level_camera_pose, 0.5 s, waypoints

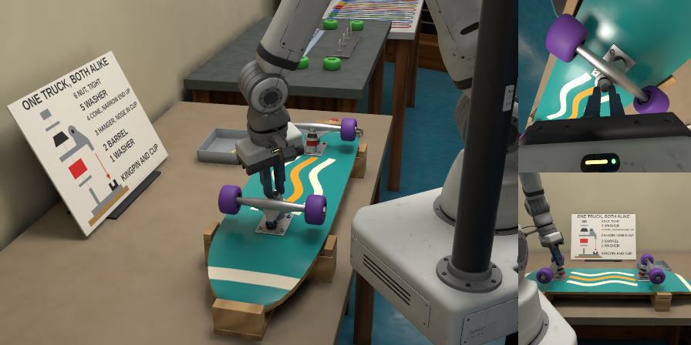R 12 530 1051, 6 97 25, -89 17 -42, 13. Base. Camera 1489, -1 43 90, 100 3 0
R503633513506597525411517458013 B500500500

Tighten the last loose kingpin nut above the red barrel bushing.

R505633512506597525423489563009
